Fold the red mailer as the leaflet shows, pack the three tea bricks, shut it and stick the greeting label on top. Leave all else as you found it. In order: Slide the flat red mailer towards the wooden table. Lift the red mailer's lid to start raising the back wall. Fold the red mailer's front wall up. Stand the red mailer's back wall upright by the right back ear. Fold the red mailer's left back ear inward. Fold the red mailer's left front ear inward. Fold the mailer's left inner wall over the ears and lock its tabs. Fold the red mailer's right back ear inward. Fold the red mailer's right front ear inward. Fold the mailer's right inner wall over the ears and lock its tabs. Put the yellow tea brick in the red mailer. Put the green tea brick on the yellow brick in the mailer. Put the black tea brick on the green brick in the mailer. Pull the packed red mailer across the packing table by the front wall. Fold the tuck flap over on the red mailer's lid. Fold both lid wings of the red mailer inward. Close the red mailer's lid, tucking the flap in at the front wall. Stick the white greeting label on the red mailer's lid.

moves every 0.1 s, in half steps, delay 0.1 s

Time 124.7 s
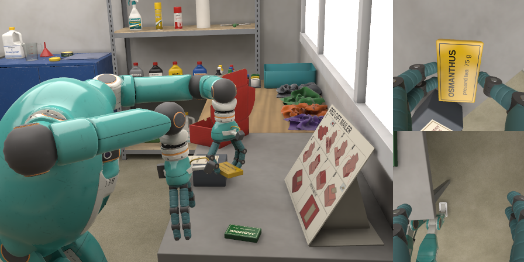C518 R489629495510599499488500401126t500425645i512574647m488574647e424568448 L516635588501600500414501449050t500533645i512466647m488466646e501589657

L456494612501492501500
L456498612501492501500
L455498615501494501500
L455498615501494501500
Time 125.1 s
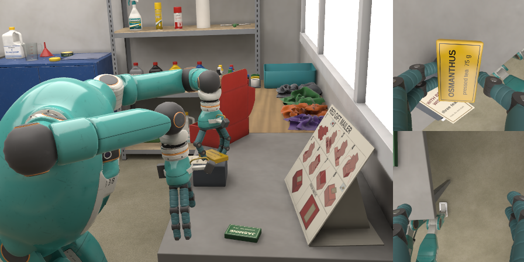C518 R489629495510599499488500401126t500425645i512574647m488574647e424568448 L507633612501600500417501444050t500533645i512466647m488466646e492587682

L454498614500492500500e408464607
L454498614500492500500e394452598
L456498612501494501500e383446588
L456498612501494501500e370436571
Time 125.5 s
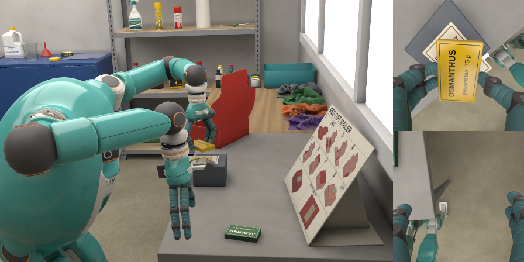C518 R489629495510599499488500401126t500425645i512574647m488574647e424568448 L496633638501600500420501440050t500533645i512466647m488466646e472580705

L457496614501492501500
L457496614501492501500
L457496614501492501500
L457496614500492500500e360418488
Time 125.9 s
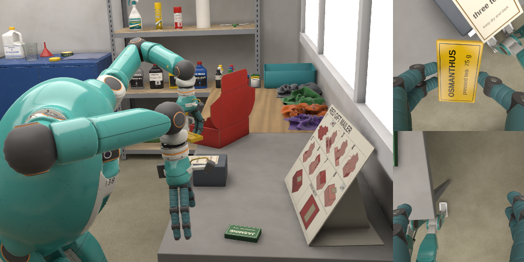C518 R489629495510599499488500401126t500425645i512574647m488574647e424568448 L487633662500600500424500435050t500533645i512466647m488466646e442563717

L458494615501492499500
L468496617501492499500
L483498619501492501500
L515500616501494501500
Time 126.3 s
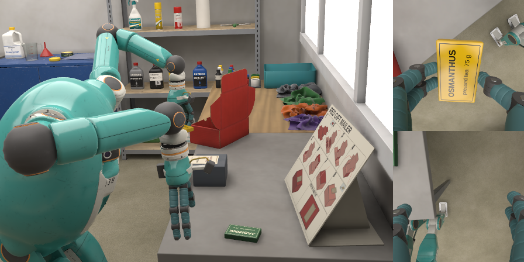C518 R488629495510599499488500401126t500425645i512574647m488574647e424568448 L479632687501600499428500431050t500533645i512466647m488466646e415548712

L545502607501494501500
L564506601501492501500
L574506598503492500500
L578504596501492499500
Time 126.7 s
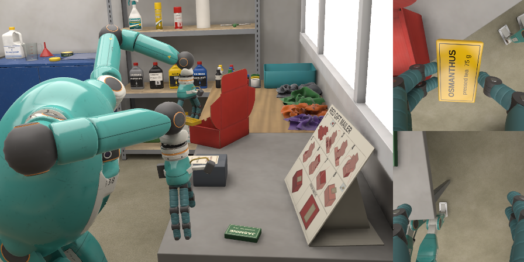C518 R489629495510599499488500401126t500425645i512574647m488574647e424568448 L488633711500600499432499427050t500533645i512466647m488466646e417549713

L578504594501492499500
L577506592501494499500
L577506592503494500500
L573506588503494500500
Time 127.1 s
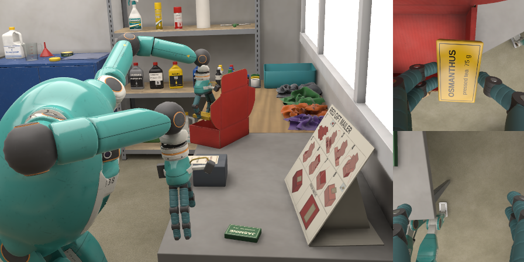C518 R489629495510599499488500401126t500425645i512574647m488574647e424568448 L505634732500600499436499423050t500533645i512466647m488466646e432558717

L568506582501494499500
L548504556501494499500
L523502523
hold
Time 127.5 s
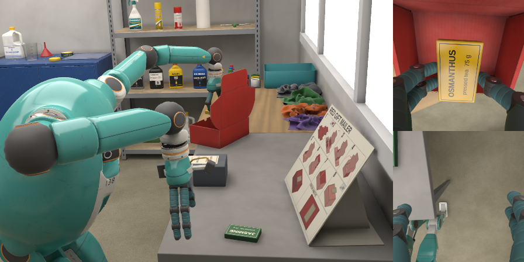C518 R489629495510599499488500401126t500425645i512574647m488574647e424568448 L517635747500600499439499420050t500533645i512466647m488466646e448570717

L501498499
hold
hold
hold
L499532499
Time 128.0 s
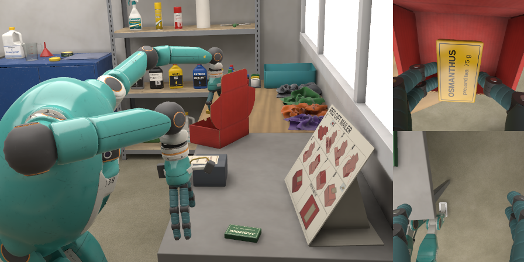C518 R489629495510599499488500401126t500425645i512574647m488574647e424568448 L517634747500600500439500420050t500533645i512466647m488466646e449571717

L499566499
L500580500
L500576500
L500570500
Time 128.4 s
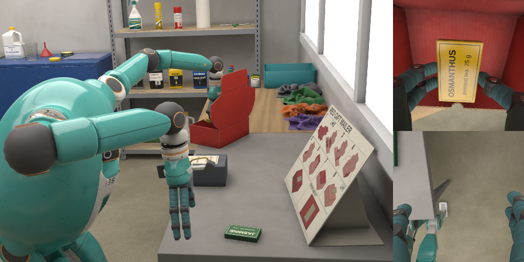C518 R489629495510599499488500401126t500425645i512574647m488574647e424568448 L517646747500600500439500421050t500533645i512466647m488466646e450574717

L501562499t500485497m500515497e514522498
L500546500e514514498
L500532500t500488498i500511498m500512498
L500516500t500496499i500503499m500504499
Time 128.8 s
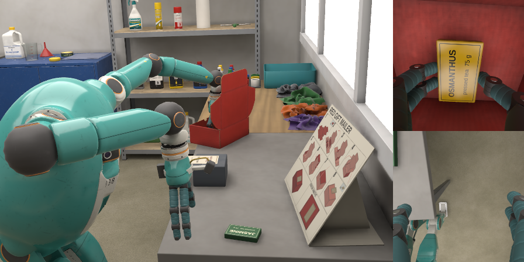C518 R489629495510599499488500401126t500425645i512574647m488574647e424568448 L517660747500600500439500420050t500533645i512467647m488467646e453579717

Lt500500499i500499500m500499500
L499500499t500501500i500497500m500497500
Lt500502500i500496500m500496500
Lt500504500i500495500m500495500
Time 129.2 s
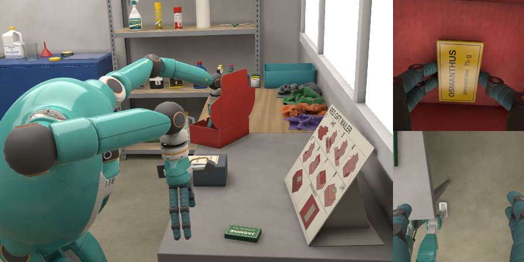C518 R489629495510599499488500401126t500425645i512574647m488574647e424568448 L517661747500600500439501420054t500535645i512465647m488465646e453579717

Lt500508500i500493500m500492500
Li500495500m500494500
Lt500504500
Lm500499500
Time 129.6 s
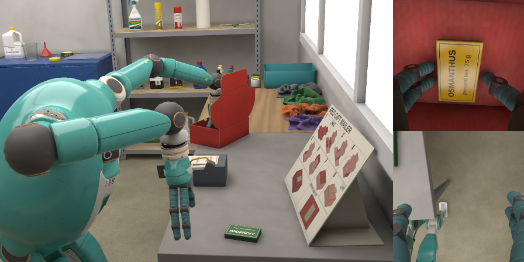C518 R489629495510599499488500401126t500425645i512574647m488574647e424568448 L517661747500600500439501420068t500543645i512458646m488458646e453579717

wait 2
L501460501
L501416501
L500390500
L495392494
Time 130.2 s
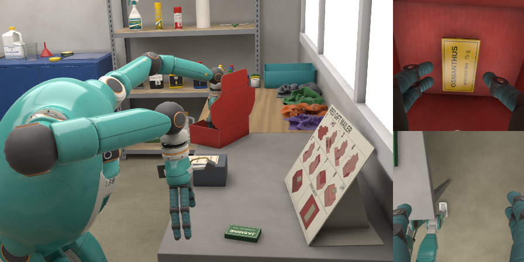C518 R489629495510599499488500401126t500425645i512574647m488574647e424568448 L517653747500600501439501421068t500543645i512458646m488458646e451576717

L472428466
L448470433499498501500
L431486414499496501500t500502500i500498500m500498500
L423488402500494500500
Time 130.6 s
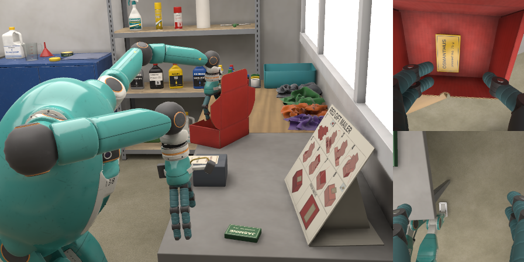C518 R489629495510599499488500401126t500425645i512574647m488574647e424568448 L511637739500600501440501420068t500543645i512458646m488458646e441565718

L419490398e420444488
L418490396497496500500e423454486
L419488398497494500500
L418488396497494500500
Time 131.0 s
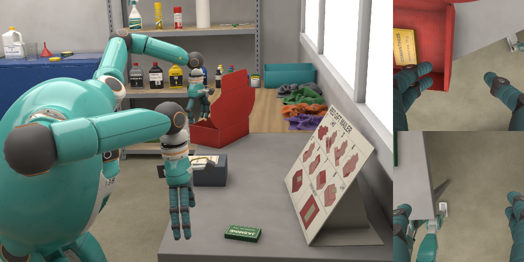C518 R489629495510599499488500401126t500425645i512574647m488574647e424568448 L494634718501600501443501418071t500544645i512457646m488456646e423553715

L430490391499494501500
L446492382497494503500
L476496377
L508500374497496500500e556526520
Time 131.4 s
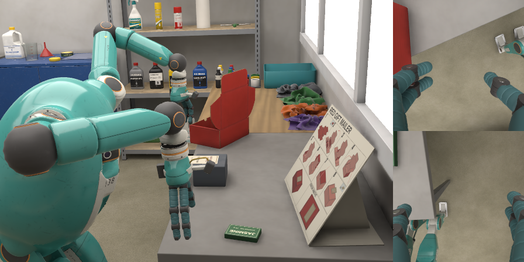C518 R488629495510599499488500401126t500425645i512574647m488574647e424568448 L479632694500600501446501416071t500544645i512457646m488456646e412545711

L531504373497494500500e596554532
L540504373497494500500
L542502376499494501500
L542502379497494500500
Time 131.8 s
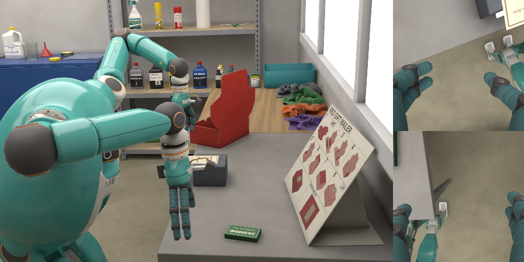C518 R488629495510599499488500401126t500425645i512574647m488574647e424569448 L483632666500600501449501414071t500544645i512457646m488456646e431555716

L542504379497494500500e662612468
L542502376499494501500e659596435
L542502373500494500500
L541504372500494500500
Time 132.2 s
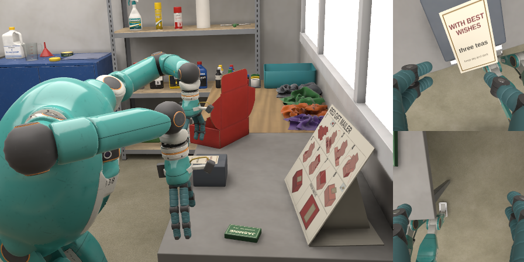C518 R489629495510599499488500401126t500425645i512574647m488574647e424568448 L493632640500600500453500412071t500544645i512456646m488456646e466579709

L541504372497496500500
L541504375497496500500
L541504375499496499500e572512379
L541502372500496500500e559486380
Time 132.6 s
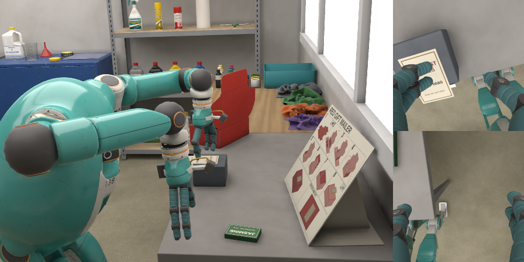C518 R489629495510599499488500401126t500425645i512574647m488574647e424568448 L502633612500600500456500410071t500544645i512456646m488456646e491590685

L541502375500496500500e545484379
L541502375499496499500e532494380
L541504375497496500500
L542504376497494500500
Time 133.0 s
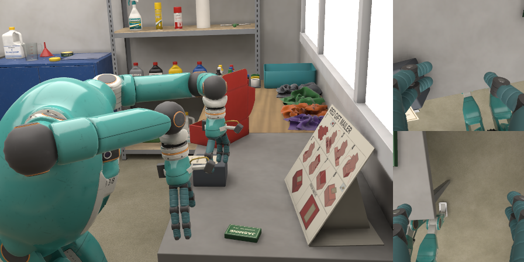C518 R489629495510599499488500401126t500425645i512574647m488574647e424568448 L511634585500600501459501409071t500544645i512456646m488456646e501588657

L544504375499494499500
L544504375499496499500
L540504383499496499500
L534502403
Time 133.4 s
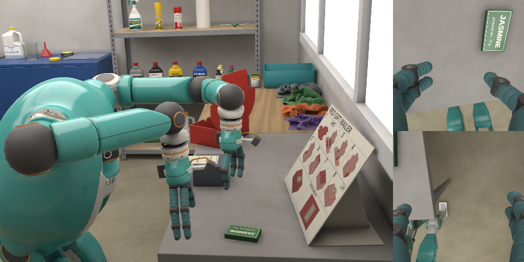C518 R489629495510599499488500401126t500425645i512574647m488574647e424568448 L521634557499600501463501407071t500544645i512456646m488456646e501586628

L529502415497498497500
L524502433
L515502465
L508502491497500500500
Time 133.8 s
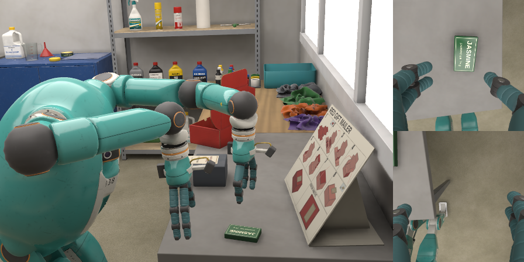C518 R489629495510599499488500401126t500425645i512574647m488574647e424568448 L527635539500600501465501406071t500544645i512456646m488456646e493583604

hold
hold
L494546500
L490590498
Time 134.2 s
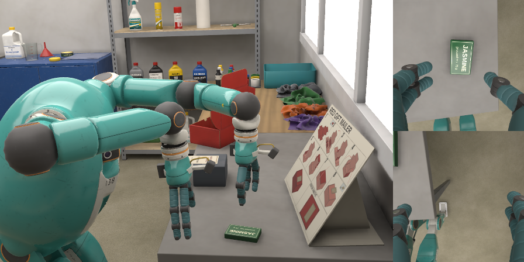C518 R489629495510599499488500401126t500425645i512574647m488574647e424568448 L528635537500600500465500406071t500544645i512456646m488456646e493583603

L492600500
L496584498
L496574498
L497560500
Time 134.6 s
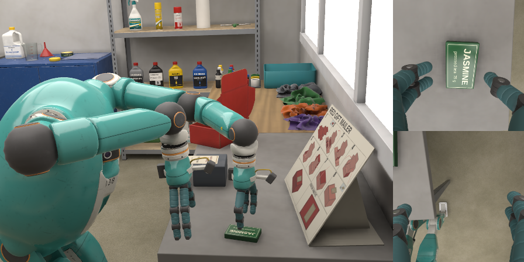C518 R489629495510599499488500401126t500425645i512574647m488574647e424568448 L526654537500600500465500406071t500544645i512456646m488456646e493594604

L500532500
L500510500
hold
Lt500495500i500504500m500504500
Lt500488500i500512500m500512500
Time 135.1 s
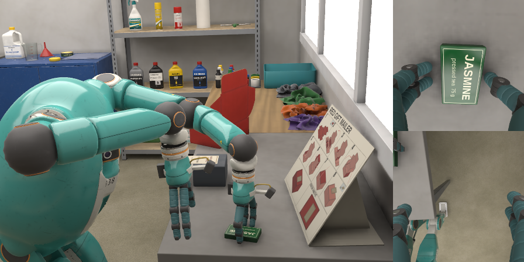C518 R489629495510599499488500401126t500425645i512574647m488574647e424568448 L526662537500600500465500406071t500544645i512456646m488456646e492598603

Lt500488500i500512500m500512500
Lt500488500i500512500m500512500
Lt500504500m500512500
Lt500497500i500502500m500502500
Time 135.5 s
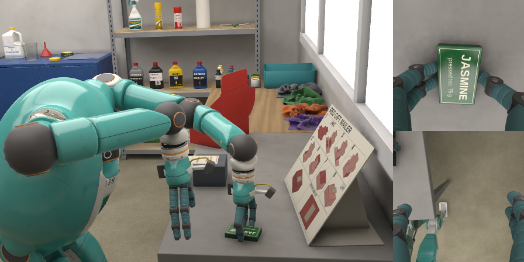C518 R489629495510599499488500401126t500425645i512574647m488574647e424568448 L526662537500600500465500406052t500535645i512466647m488466647e492598603

Lt500489498i500506499m500505499
Lt500479496i500508498m500506498
Lt500480495i500511497m500510497
Lt500481495i500514497m500513497
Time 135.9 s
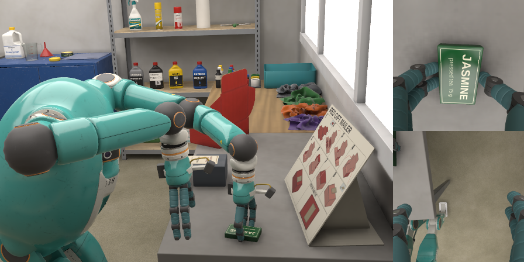C518 R488629495510599499488500401126t500425645i512574647m488574647e424568448 L526662537500600500465500406051t500534646i512467647m488467647e492598603

Lt500483496i500515497m500514497
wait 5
L500450500
L501398501
L498376513
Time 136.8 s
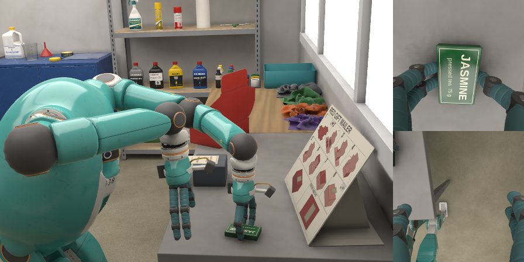C518 R489629495510599499488500401126t500425645i512574647m488574647e424568448 L526658537500600500465500406050t500533645i512466647m488466646e492596604

L488392529
L481428560500502500500
L474464585
L469488603501504501500e530514618
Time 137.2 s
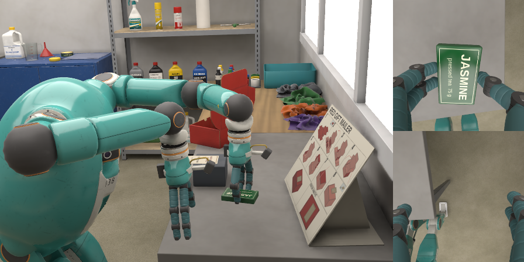C518 R488629495510599499488500401126t500425645i512574647m488574647e424568448 L524636544501600500464500407050t500533645i512466647m488466646e498585614

L464494613501504501500
L462498617501504501500
L461498615500504503500
L461500618500506503500
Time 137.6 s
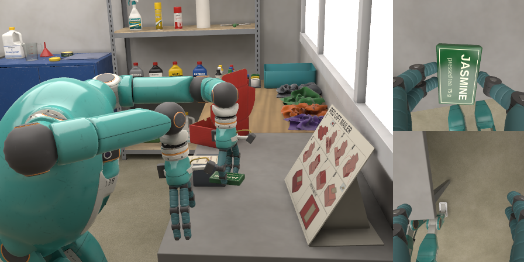C518 R489629495510599499488500401126t500425645i512574647m488574647e424568448 L516634567501600500462500408050t500533645i512466647m488466646e503587640

L461500618501506501500
L461500618501504501500
L462500617501504501500
L462500617501504501500
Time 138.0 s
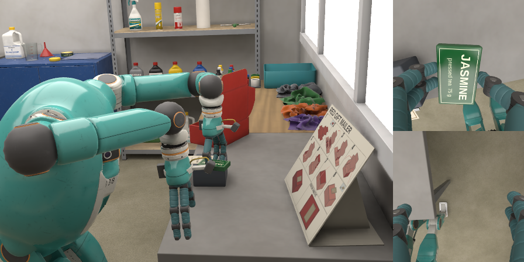C518 R489629495510599499488500401126t500425645i512574647m488574647e424568448 L508633593501600500458500409050t500533645i512466647m488466646e499588666

L462500617501504501500
L461498615501506501500
L461498615501506501500e413468607
L462498617501504501500e397454603
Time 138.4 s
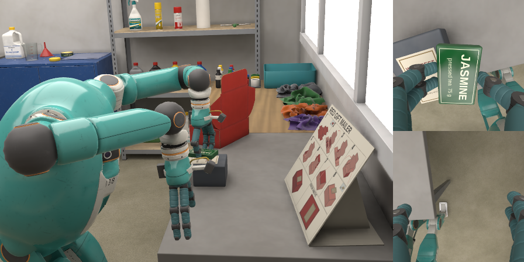C518 R489629495510599499488500401126t500425645i512574647m488574647e424568448 L499633618501600500455500411050t500533645i512466647m488466646e486585691

L462498617501504501500
L462498617501504501500
L462498617501504501500
L464496616501504501500
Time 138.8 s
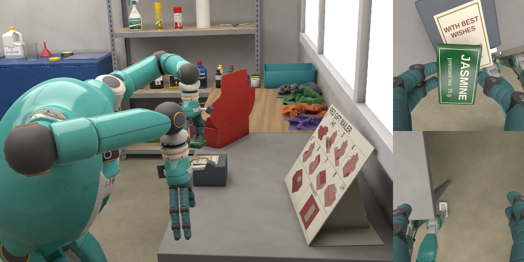C518 R489629495510599499488500401126t500425645i512574647m488574647e424568448 L491633644500600500452500412050t500533645i512466647m488466646e460574712

L462496617501506499500
L462496617501506499500e356414489
L464496616503504500500
L472496619501504501500
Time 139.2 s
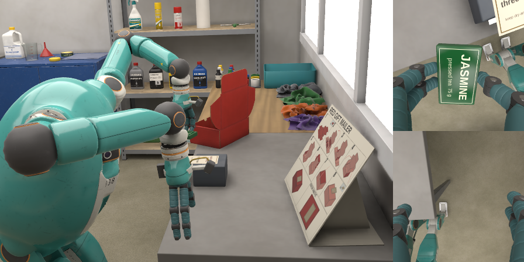C518 R488629495510599499488500401126t500425645i512574647m488574647e424568448 L482632669500600500449500414050t500533645i512466647m488466646e427554716

L483498619501506501500
L511500617501506499500
L538502611501506499500
L561504604501506501500e539528519
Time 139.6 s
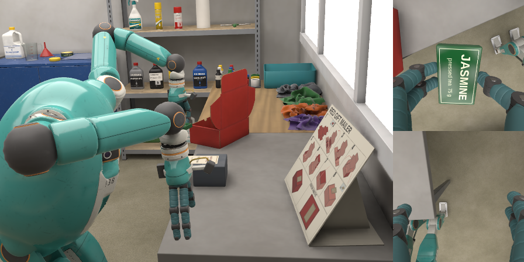C518 R488629495510599499488500401126t500425645i512574647m488574647e424568448 L479632695500600500446500416050t500533645i512466647m488466646e411546711

L572506599501504501500e557536524
L577506595501504499500e565538522
L577504595503506500500
L577506592503506500500
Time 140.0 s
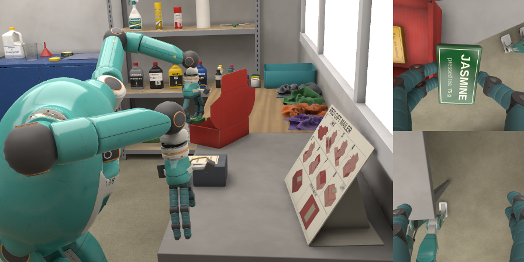C518 R489629495510599499488500401126t500425645i512574647m488574647e424568448 L493633717500600499444499417050t500533645i512466647m488466646e422553716

L578506594501504499500
L574504589501504499500
L569504583503504500500
L556504565503504500500
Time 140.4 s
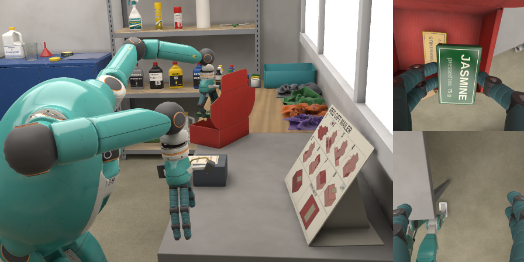C518 R489629495510599499488500401126t500425645i512574647m488574647e424568448 L510634738500600499441499420050t500533645i512466647m488466646e439564718

L531504531
L511500506
hold
hold
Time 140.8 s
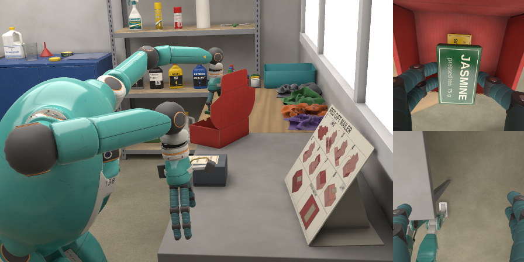C518 R489629495510599499488500401126t500425645i512574647m488574647e424568448 L517635747500600500439500421050t500533645i512466647m488466646e449571717

hold
L500540500
L499578499
L499590499
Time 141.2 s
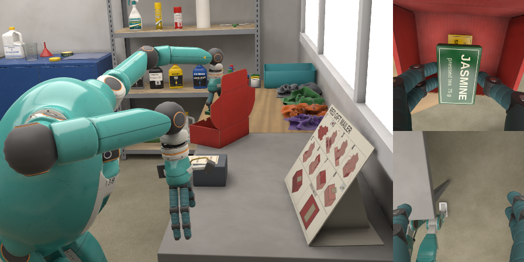C518 R489629495510599499488500401126t500425645i512574647m488574647e424568448 L517638747500600501439500421050t500533645i512466647m488466646e449571717

L500584500
L500564500
L500540500t500487497i500511498m500511498
L500518500t500496499i500504499m500504499
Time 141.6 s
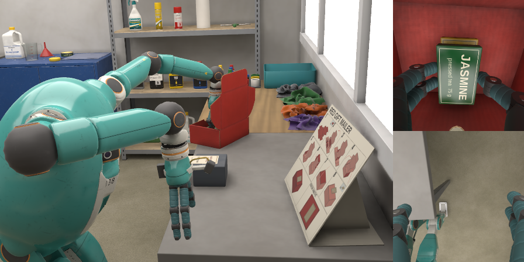C518 R489629495510599499488500401126t500425645i512574647m488574647e424568448 L517655747500600500439500421050t500533645i512466647m488466646e452577717

Lt500501500i500499500m500499500
Lt500502500i500498500m500498500
Lt500503500i500497500m500497500
Lt500504500i500496500m500496500
Lt500508500i500493500m500493500
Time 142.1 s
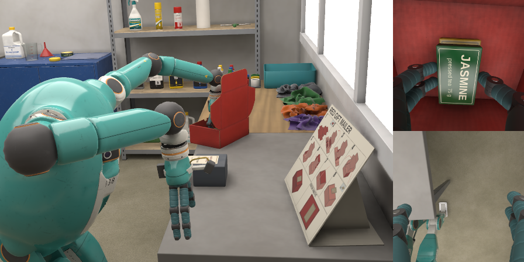C518 R489629495510599499488500401126t500425645i512574647m488574647e424568448 L517658747500600501439500421055t500535645i512464647m488464646e452578717

Li500495500m500495500
hold
hold
hold
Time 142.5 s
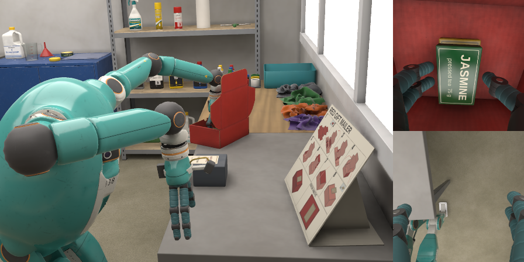C518 R489629495510599499488500401126t500425645i512574647m488574647e424568448 L517658747500600501439500421068t500543645i512458647m488458646e452578717

hold
L500466500
L500432500
L500410500
L506408492500496500500
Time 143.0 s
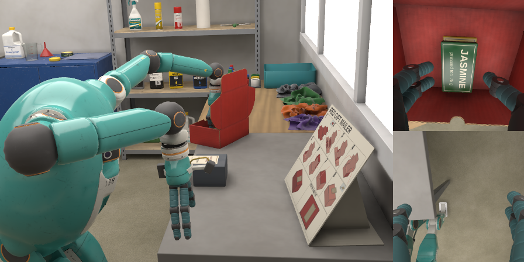C518 R489629495510599499488500401126t500425645i512574647m488574647e424568448 L517648747500600501439501421068t500543645i512458647m488458646e451575717

L535438455499480499500
L566476417499462501500
L582494397499454501500e558520478
L584494396500452500500e563516471
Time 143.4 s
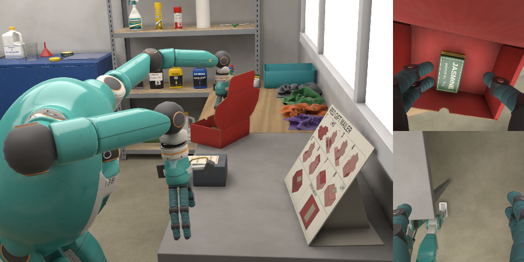C518 R488629495510599499488500401126t500425645i512574647m488574647e424568448 L526637735500600500456500410068t500543645i512458647m488458646e453573716

L581494395500452500500e568516466
L581496395500452500500
L581494395500452500500
L581496395500452500500
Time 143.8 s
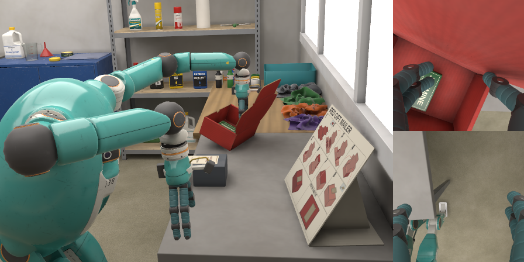C518 R488629495510599499488500401126t500425645i512574647m488574647e424569448 L544636712500600500490500400068t500543645i512458647m488458646e468577708

L581496395500452500500
L576496402500454500500
L546496440500472500500
L515500481
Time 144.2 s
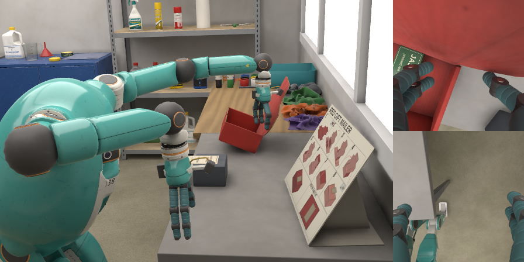C518 R489629495510599499488500401126t500425645i512574647m488574647e424569448 L561635690499600500524500403068t500543645i512458647m488458646e485581692

hold
hold
hold
hold
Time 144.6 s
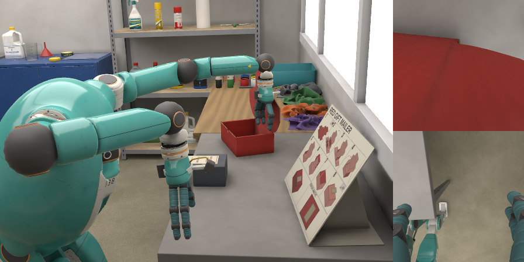C518 R488629495510599499488500401126t500425645i512574647m488574647e424569448 L561635690500600500525500403068t500543645i512458647m488458646e487581689

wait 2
B500501499
hold
L500500500 B499502498
B499502498
